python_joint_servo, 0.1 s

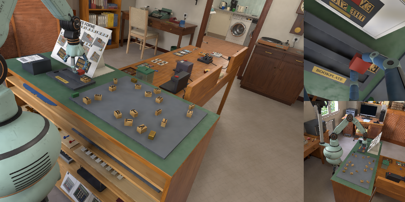R joints 69 31 104 7 36 106, 154 -493 925, -2 -12 -99, -100 0 2, 93, tips 0 -111 126, 23 13 147, -23 13 148. Torso joints 276. Base. Camera -731 181 1412, 42 -75 -51, -81 -56 14
arm.servo_j([1.211, 0.547, 1.823, 0.119, 0.623, 1.850])
arm.gripper.move(0.093)
arm.move_thumb(0.000, -0.111, 0.126)
arm.move_index(0.023, 0.013, 0.147)
arm.move_middle(-0.023, 0.013, 0.148)
torso.move(0.276)
base.move(0.000, 0.000, 0.000)

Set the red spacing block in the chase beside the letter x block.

arm.servo_j([1.209, 0.558, 1.828, 0.131, 0.605, 1.842])
arm.gripper.move(0.078)
arm.move_index(0.017, 0.012, 0.146)
arm.move_middle(-0.016, 0.012, 0.146)
